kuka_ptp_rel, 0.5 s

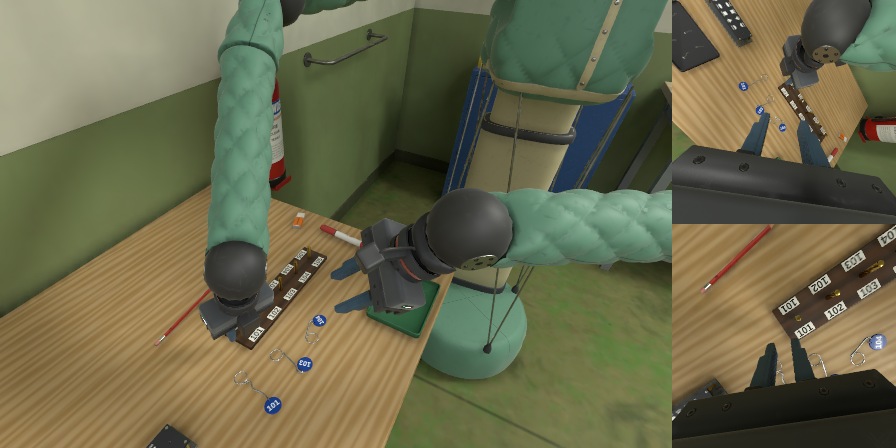R joints 84 37 -124 65 93 -65 -33, 891 -456 71, -11 -23 -97, -89 45 0, 21. L joints 60 7 -68 72 -103 60 1, 863 -266 240, 4 -66 -75, -79 -48 38, 39. Torso joints 888. Camera 1190 -146 640, -72 -30 -62, -40 92 2

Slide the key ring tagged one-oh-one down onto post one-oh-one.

R: PTP_REL {A1 -3.56, A2 -5.15, A3 2.28, A4 -8.91, A5 0.03, A6 0.82, A7 -9.47}
R: GRIP(33.7)
L: PTP_REL {A1 -0.01, A2 0.00, A3 -0.02, A4 0.02, A5 -0.03, A6 -0.02, A7 0.06}
